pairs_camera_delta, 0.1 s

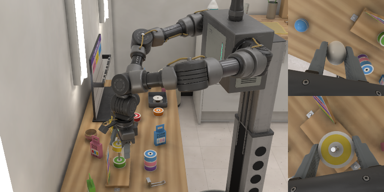R -113 216 1633, -28 96 -2, -86 -24 46, 57. L -69 213 1400, 1 88 47, -28 -45 85, 30. Camera 1089, -1 -88 -47

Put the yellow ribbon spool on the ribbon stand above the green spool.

R: position x=+0 y=+36 z=+20 rotation rx=-0.1 ry=+0.0 rz=+0.2 grip=-4 | L: position x=+0 y=+1 z=+0 grip=-11
